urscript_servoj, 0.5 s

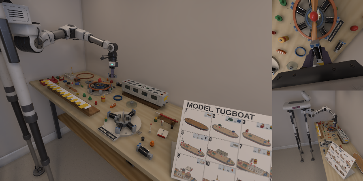R joints -29 101 102 104 82 76 -25, 700 -184 147, -1 0 -100, 74 67 0, 27. Torso joints 671. Base. Camera -35 -945 501, 75 52 -41, 60 -80 8
servoj([-0.5055, 1.7635, 1.7774, 1.8217, 1.4249, 1.3271, -0.4450])
rq_move(193)
set_torso([0.671])
set_base([0.000, 0.000, 0.0000])

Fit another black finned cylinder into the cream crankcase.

servoj([-0.2012, 1.7302, 1.7565, 1.7543, 1.4401, 1.3570, -0.1662])
rq_move(214)
set_base([0.000, 0.000, -0.0001])
